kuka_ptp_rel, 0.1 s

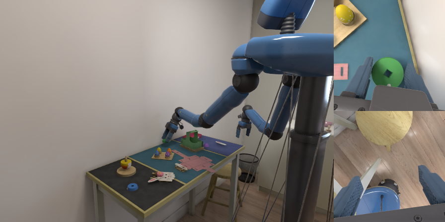R joints 21 10 105 1 -106 170, 488 -366 32, 14 -3 -99, -18 -98 1, 94. L joints -7 42 53 -31 -94 86, 682 261 61, 7 51 -86, 99 -15 0, 55. Torso joints 646. Base. Camera -504 1023 554, 82 -54 -20, -55 -84 0

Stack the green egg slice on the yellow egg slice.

R: PTP_REL {A1 0.03, A2 0.03, A3 -0.07, A4 0.02, A5 0.03, A6 -0.03}
L: PTP_REL {A1 2.26, A2 -1.95, A3 4.90, A4 0.40, A5 -0.45, A6 -5.10}
L: GRIP(53.3)
